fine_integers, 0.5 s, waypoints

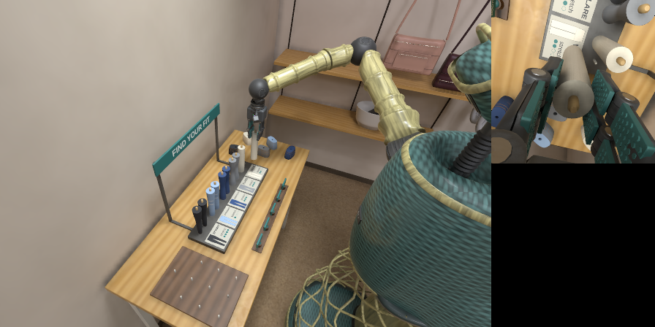R 664 -396 257, 0 1 -100, 100 -8 0, 32. Camera 413 579 963, 21 -71 -67, -95 -32 4
66377,-39579,25721,-22990,-21279,-66,3244

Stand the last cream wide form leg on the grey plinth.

72115,-41683,20905,-23088,-21339,-63,1503
